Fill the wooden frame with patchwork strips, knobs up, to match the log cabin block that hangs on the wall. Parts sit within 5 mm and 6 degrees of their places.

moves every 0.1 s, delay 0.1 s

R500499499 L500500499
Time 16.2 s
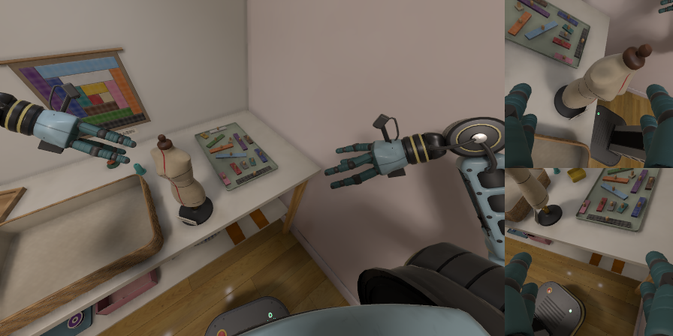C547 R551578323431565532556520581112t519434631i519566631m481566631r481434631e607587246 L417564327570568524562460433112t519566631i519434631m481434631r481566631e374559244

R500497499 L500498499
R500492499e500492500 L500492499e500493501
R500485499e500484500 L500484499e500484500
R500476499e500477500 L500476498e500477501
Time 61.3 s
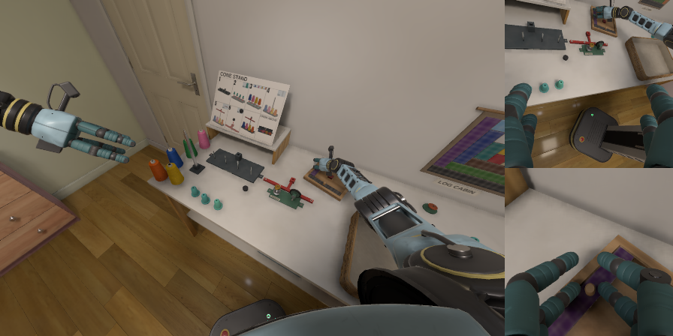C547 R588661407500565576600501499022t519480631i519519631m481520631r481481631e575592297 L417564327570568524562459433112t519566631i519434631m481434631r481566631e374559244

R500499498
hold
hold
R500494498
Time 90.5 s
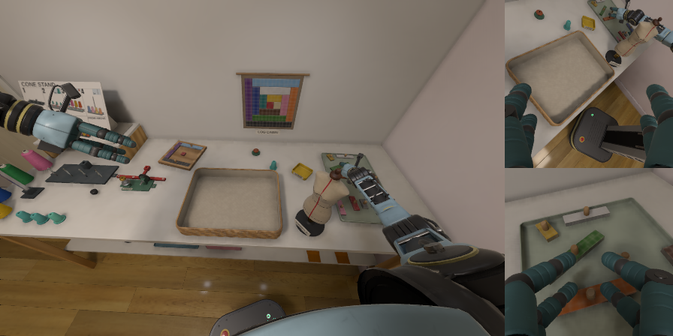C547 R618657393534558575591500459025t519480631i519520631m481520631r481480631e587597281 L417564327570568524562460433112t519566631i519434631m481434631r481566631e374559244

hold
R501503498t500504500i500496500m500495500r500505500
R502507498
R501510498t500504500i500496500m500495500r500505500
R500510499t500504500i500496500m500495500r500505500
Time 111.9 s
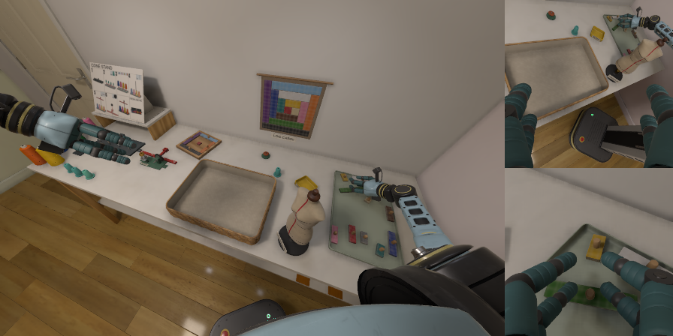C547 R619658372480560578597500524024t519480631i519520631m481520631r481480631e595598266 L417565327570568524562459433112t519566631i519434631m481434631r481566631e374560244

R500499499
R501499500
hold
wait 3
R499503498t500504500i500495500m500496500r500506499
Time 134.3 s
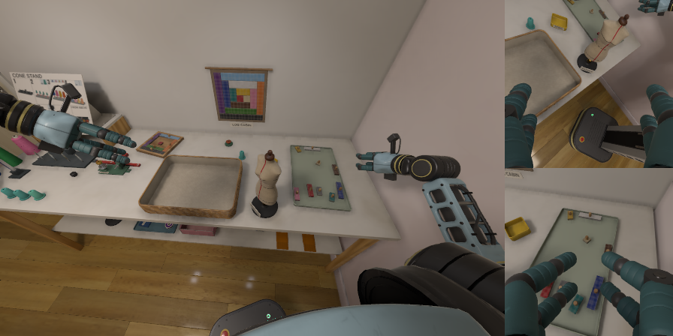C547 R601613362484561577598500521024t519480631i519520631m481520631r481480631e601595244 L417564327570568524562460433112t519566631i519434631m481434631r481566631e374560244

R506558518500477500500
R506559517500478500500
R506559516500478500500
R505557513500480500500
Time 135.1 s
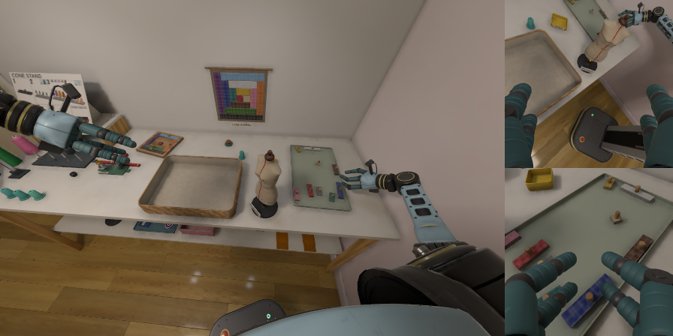C547 R603650370452561563580501560024t519480631i519520631m481520631r481480631e596597268 L417564327570568524562460433112t519566631i519434631m481434631r481566631e374559244

R499523499
R499513499
R499506499
hold
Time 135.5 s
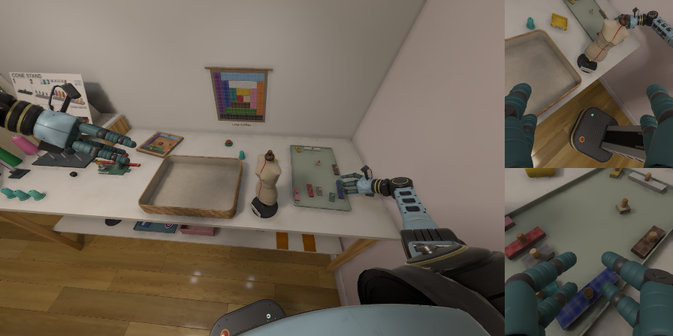C547 R603657371450561562578500562024t519480631i519520631m481520631r481480631e592597275 L417564327570568524562460433112t519566631i519434631m481434631r481566631e374559244

hold
hold
R499503498t500505500i500494500m500495500r500505500
R499507498
R499510498t500505500i500494500m500495500
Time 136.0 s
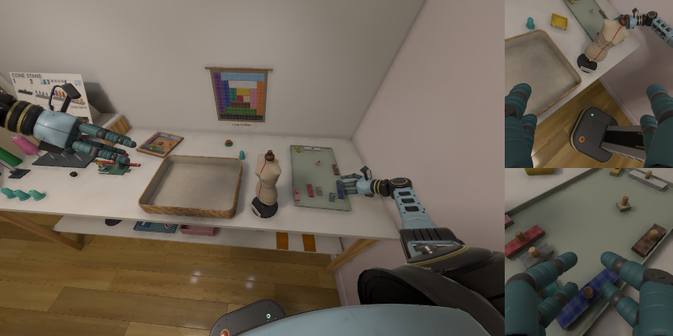C547 R603659370451561562578500562017t519484631i519517631m481518631r481482631e592597276 L417564327570568524562460433112t519566631i519434631m481434631r481566631e374559244

R499510499t500505500i500494500m500495500r500505500
R499508499t500505500i500494500m500495500r500505500
R499505499t500505500i500494500m500495500r500505500
R500503498t500505500i500494500m500495500r500505500
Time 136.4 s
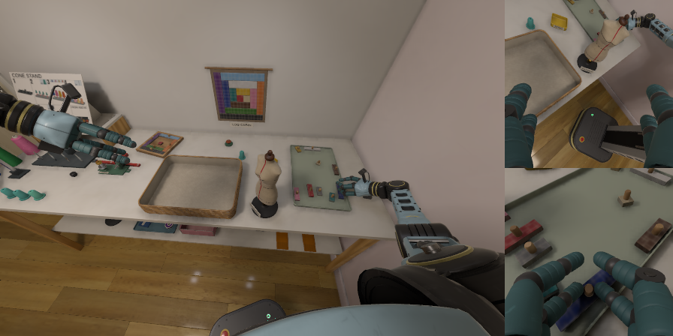C547 R603662370451561562578500562005t519489631i519511631m481513631r481487631e590596279 L417564327570568524562460433112t519566631i519434631m481434631r481566631e374559244

Rt500505500i500494500m500501500r500499500
Rt500505500m500501500r500499500
Rt500502499i500496498m500494498r500506498
Rt500505496i500491494m500487495r500513495
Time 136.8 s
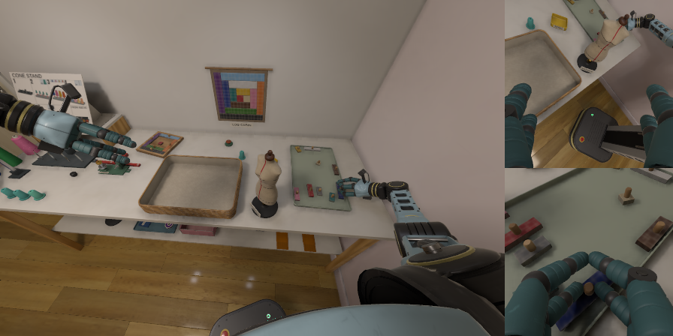C547 R603662370451561562578500562000t519493632i519507632m481513631r481487631e590596279 L417564327570568524562459433112t519566631i519434631m481434631r481566631e374559244

Rt500501498i500496497m500493498r500507498
R499496499m500494498
R499493499
R499488499
R500484499
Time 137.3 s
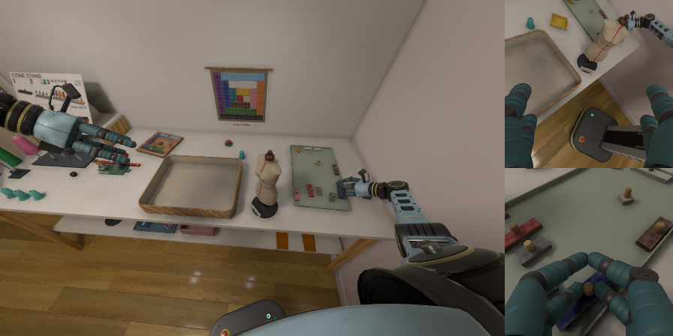C547 R603661370451562562578500562000t519493630i519506630m481512631r481488631e591597278 L417564327570568524562459433112t519566631i519434631m481434631r481566631e374559244

R500481498
R500479498
R500473498501501500500
R499467498500503500500
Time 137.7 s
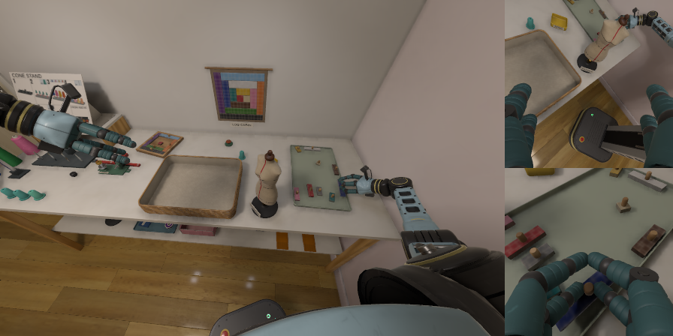C547 R603655370451562562578500562000t519493630i519506630m481512631r481488631e594597273 L417564327570568524562459433112t519566631i519434631m481434631r481566631e374559244

R499458497500507500500
R498451495500510500500
R498444492501513501500e521490462
R496440489501515501500e520487461
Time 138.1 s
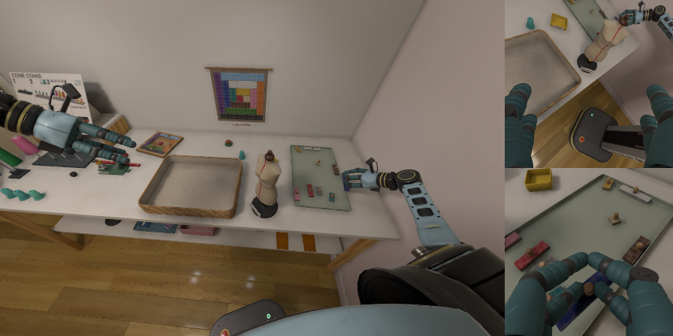C547 R603641370457562565584500555000t519493630i519506630m481512631r481488631e599595261 L417564327570568524562459433112t519566631i519434631m481434631r481566631e374559244

R495438486501517501500
R495438483501518500500
R495439480501519500500
R495440477501519501500
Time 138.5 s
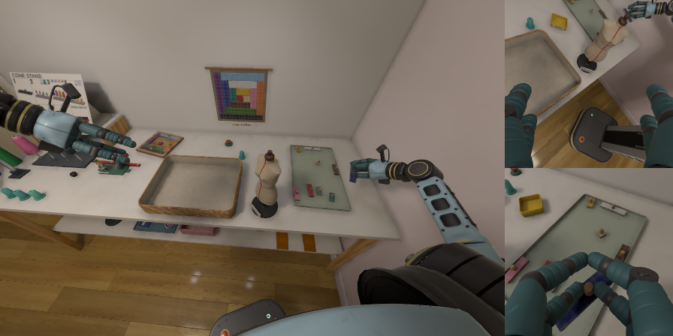C547 R602621365471562573593499537000t519493630i519506630m481512631r481488631e604591248 L417564327570568524562459433112t519566631i519434631m481434631r481566631e374559244

R495441474501519501500
R495443472500519501500
R495446472500518500500
R496449474500516500500
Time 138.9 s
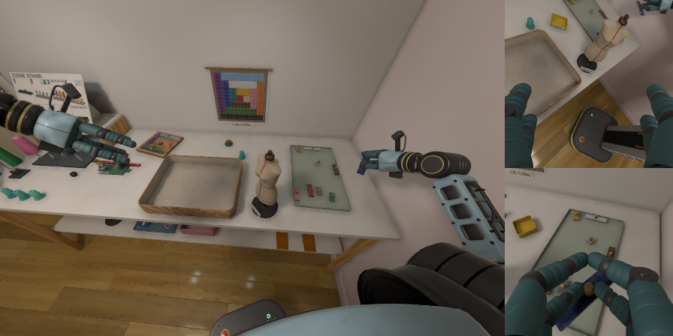C547 R600601357487562578599500516000t519493630i519506630m481512631r481488631e604590241 L417564327570568524562459433112t519566631i519434631m481434631r481566631e374559244

R497454478500513500500
R498461482500511500500
R499474489
R500486494
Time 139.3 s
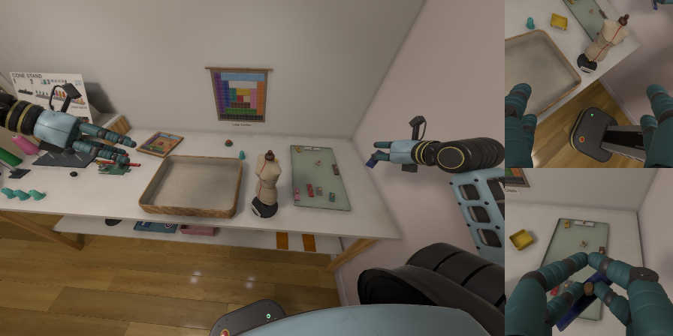C547 R599588351499561579600500502000t519493630i519506630m481512631r481488631e605590240 L417564327570568524562459433112t519566631i519434631m481434631r481566631e374559245

hold
hold
hold
hold
B502502501
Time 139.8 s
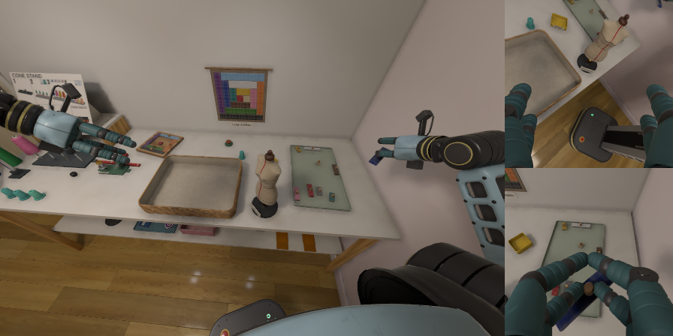C547 R599584349501562579600500499000t519493630i519506630m481512631r481488631e605589240 L417564327570568524562459433112t519566631i519434631m481434631r481566631e374559244

B507506503
B512511505
B516516507
B521520510
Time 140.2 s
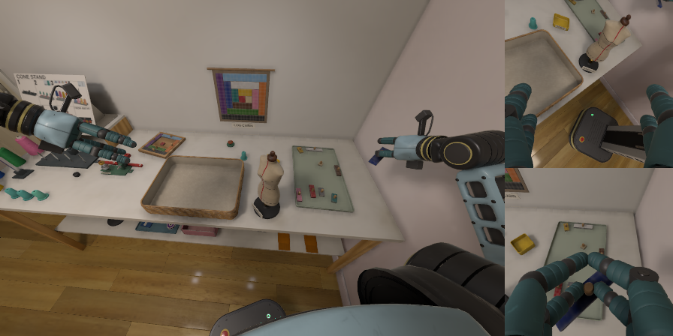C547 R599584350500561579600500499000t519493630i519506630m481512631r481488631e602589242 L416564327569568524562460433112t519566631i519434631m481434631r481566631e372560245

B525524512
B529528513
B533532514
B537535516
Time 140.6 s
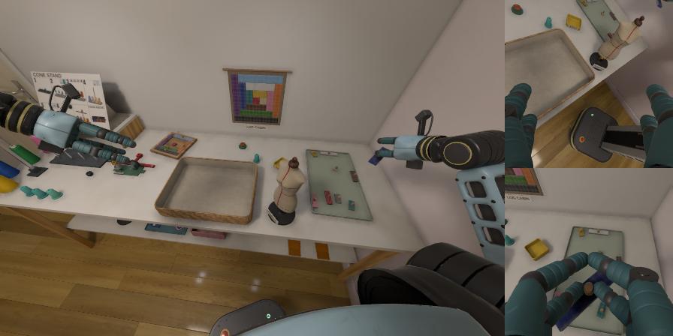C547 R599584350501561579600500499000t519493630i519506630m481512631r481488631e602589243 L417564327570568524562460433112t519566631i519434631m481434631r481566631e371559246

B539538518
B542541520
B545543521
B547545521
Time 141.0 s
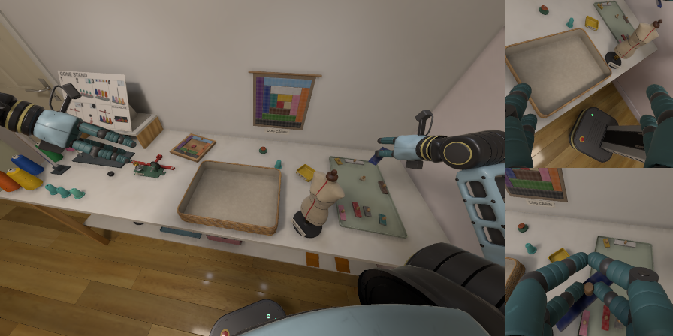C547 R599584350501562579600500499000t519493630i519506630m481512631r481488631e601589243 L417564327570568524562460433112t519566631i519434631m481434631r481566631e371559245

B549548522
B550549523
B551550523
B551550523
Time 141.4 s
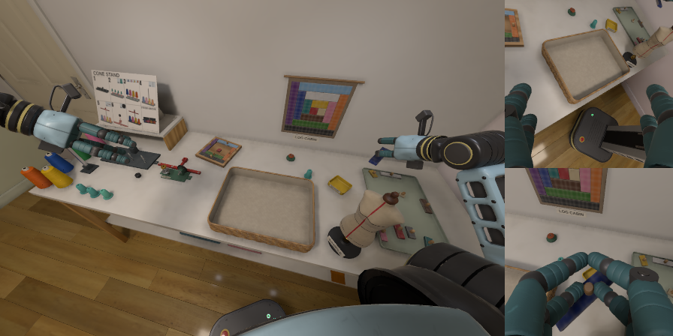C547 R599584350501562579600500499000t519493630i519506630m481512631r481488631e601589243 L417564327570568524562459433112t519566631i519434631m481434631r481566631e370559245

B552550524
B551550524
B550550523
B549548522
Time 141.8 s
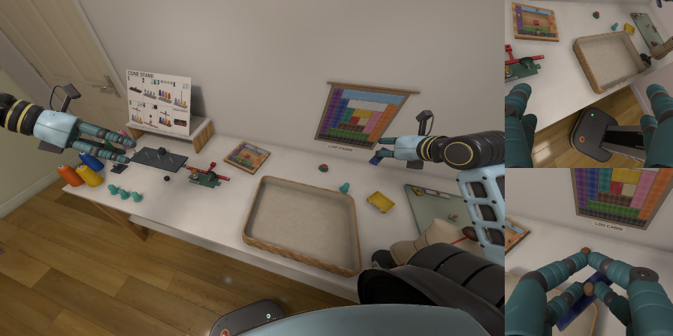C547 R599584349501562579600500499000t519493630i519506630m481512631r481488631e601589243 L417564327570568524562459433112t519566631i519434631m481434631r481566631e371559245

B548546522
B546544521
B543542520
B541539518
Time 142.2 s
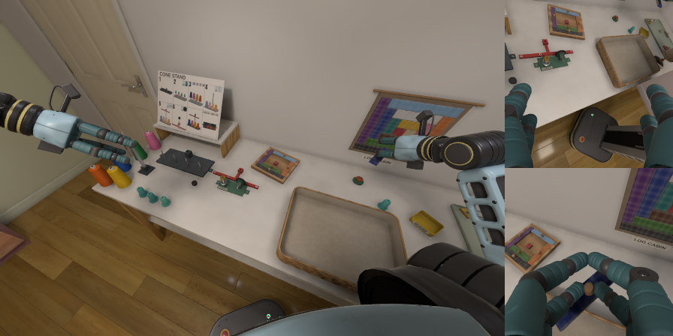C547 R600584349501562579600500499000t519493630i519506630m481512631r481488631e602589242 L417564327570568524562459433112t519566631i519434631m481434631r481566631e372559245

B538536517
B534533515
B530529514
B526525512
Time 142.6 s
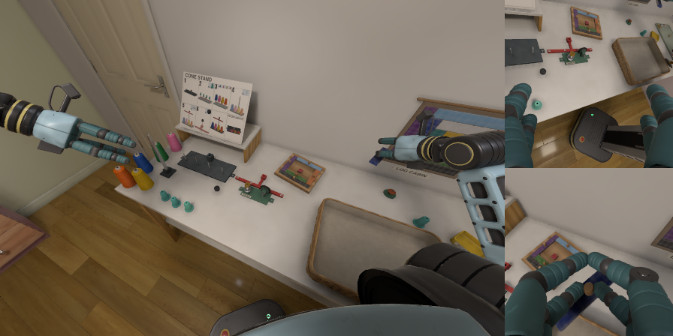C547 R600584349501562579600500499000t519493630i519506630m481512631r481488631e604589241 L417564327570568524562459433112t519566631i519434631m481434631r481566631e373559244

B522521510
B518517508
B513513506
B509508504
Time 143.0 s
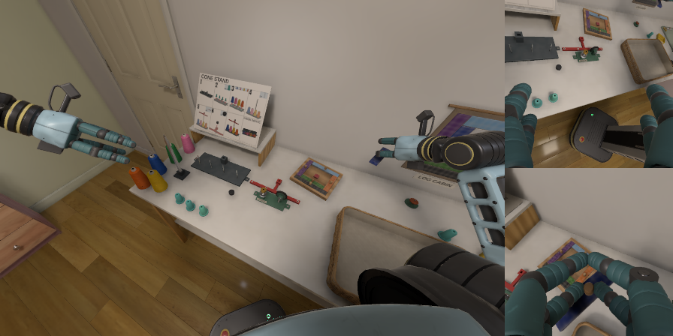C547 R600584349501562579600500499000t519493630i519506630m481512631r481488631e605589240 L417564327570568524562459433112t519566631i519434631m481434631r481566631e374559244

hold
hold
hold
hold
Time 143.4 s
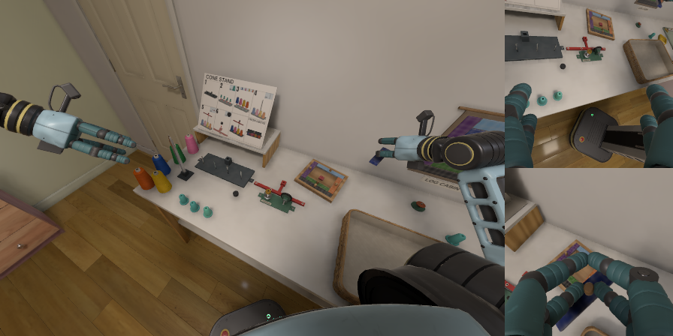C547 R600584349501562579600500499000t519493630i519506630m481512631r481488631e605589240 L417564327570568524562459433112t519566631i519434631m481434631r481566631e374559244

hold
hold
hold
hold
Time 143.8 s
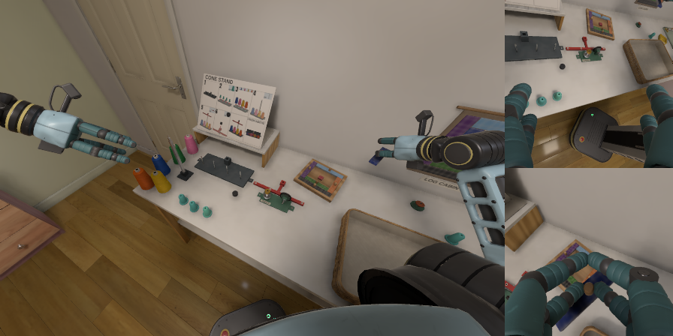C547 R599584350501562579600500499000t519493630i519506630m481512631r481488631e605589240 L417564327570568524562459433112t519566631i519434631m481434631r481566631e374559244

hold
R498509504
R495520511500499500500
R491532520
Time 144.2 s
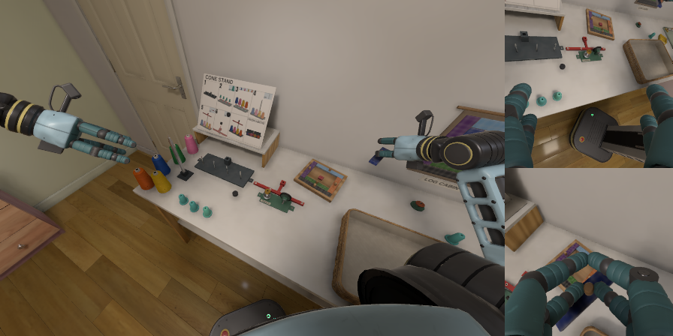C547 R599586351501562579600500499000t519493630i519506630m481512631r481488631e605590241 L417564327570568524562460433112t519566631i519434631m481434631r481566631e374559245

R489539526500498500500
R486545532500497500500
R485549535500497500500e502499521
R483550538501497500500e502498527
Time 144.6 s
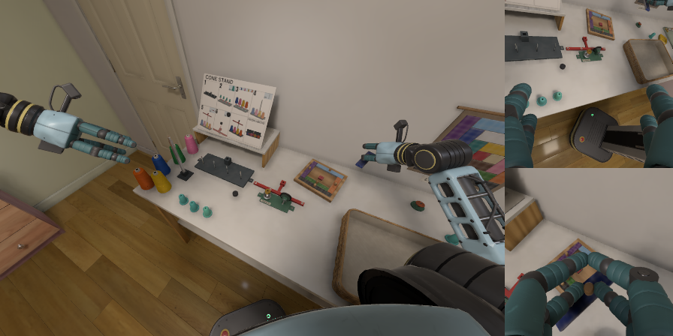C547 R595599360499562579600500502000t519493630i519506630m481512631r481488631e605590246 L417564327570568524562460433112t519566631i519434631m481434631r481566631e374559244

R483550539501496500500
R482550541
R482549541500496500500
R482548542500496499500
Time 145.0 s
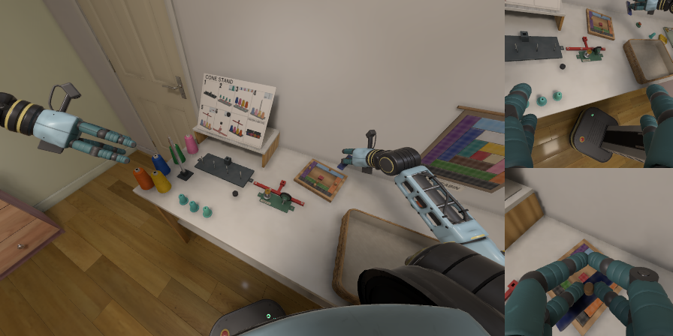C547 R590617374496562579600500505000t519493630i519506630m481512631r481488631e604590257 L417564327570568524562460433112t519566631i519434631m481434631r481566631e374559244

R482548541
R482548541501497500500
R482548540501497500500
R483547537501497500500
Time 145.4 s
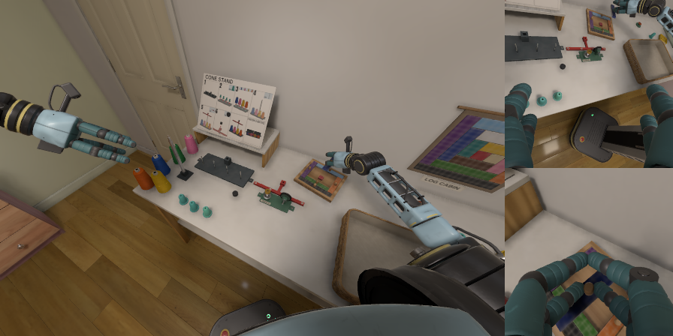C547 R585632387493562578600500509000t519493630i519506630m481512631r481488631e599593268 L417564327570568524562460433112t519566631i519434631m481434631r481566631e374559244

R484545532500497500500
R488542523
R492538514
R496531506
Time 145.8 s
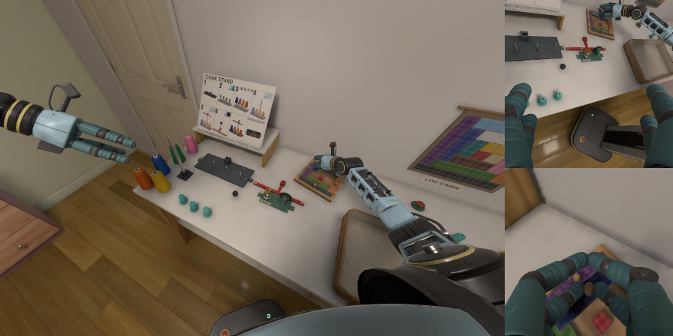C547 R580648398490562578599500512000t519493630i519506630m481512631r481488631e588597280 L417564327570568524562460433112t519566631i519434631m481434631r481566631e374559244

R498523501
R499513499
hold
R500501499
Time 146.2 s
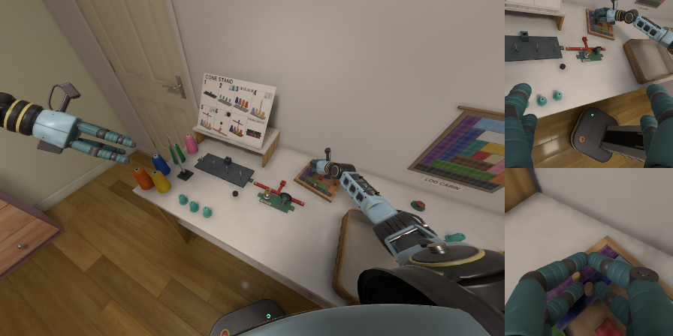C547 R579657400490562578599500512000t519493630i519506630m481512631r481488631e583599284 L417564327570568524562460433112t519566631i519434631m481434631r481566631e374559244

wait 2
R500499499
R500500499
R500501499500499500500
R500503499
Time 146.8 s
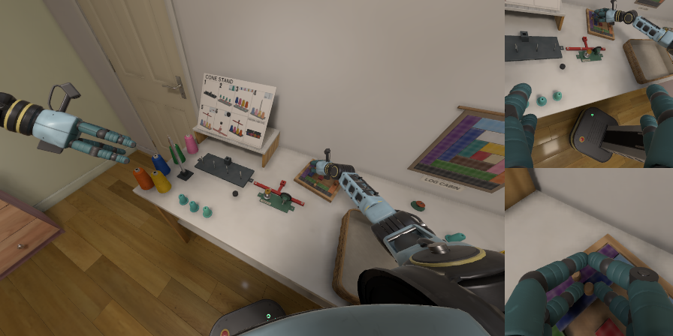C547 R579658400490562578599500512000t519493630i519506630m481512631r481488631e582599285 L417564327570568524562459433112t519566631i519434631m481434631r481566631e374559244

R501503499
R500505499
R500505499
R499505499
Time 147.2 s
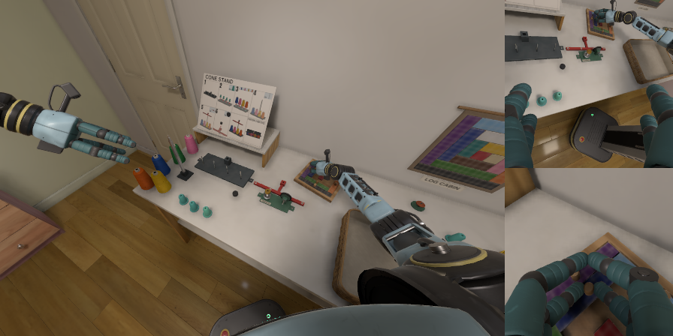C547 R579659401490562578599500513000t519493630i519506630m481512631r481488631e582599286 L417564327570568524562459433112t519566631i519434631m481434631r481566631e374559244

R498504500
R498503500
R498502500
R499501500
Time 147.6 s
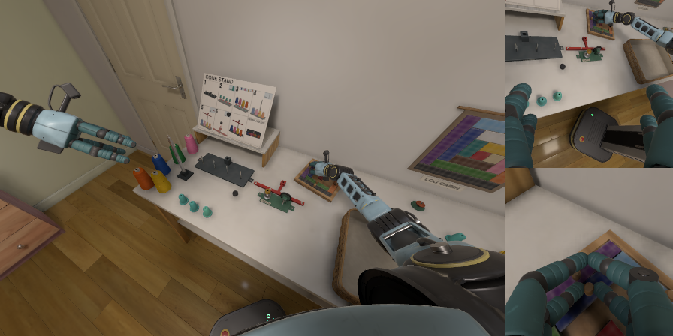C547 R578661401489562578599500513000t519493630i519506630m481512631r481488631e580599287 L417564327570568524562459433112t519566631i519434631m481434631r481566631e374559244

hold
hold
hold
hold
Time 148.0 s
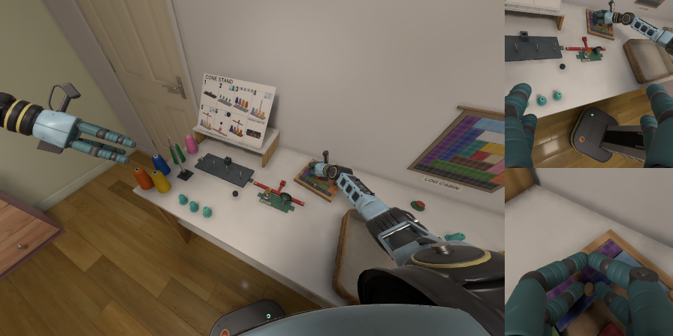C547 R578661401490562578599500513000t519493630i519506630m481512631r481488631e580599287 L417564327570568524562459433112t519566631i519434631m481434631r481566631e374559244

Rt500498500i500501499m500498498r500502498
Rt500492500i500509500m500504499r500496499
Rt500488501i500513501m500507500r500492500
Ri500513501m500508500r500492500
Ri500508501
